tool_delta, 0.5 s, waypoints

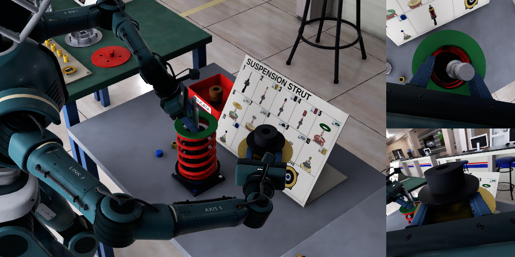R 132 938 1089, 19 0 98, 98 0 -19, 54. L -40 1063 1351, 50 86 -1, -3 1 -100, 56. Base. Camera 2022, -3 63 78, 100 4 0

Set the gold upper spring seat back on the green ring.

R523433567512501500488 L493499464500499500490
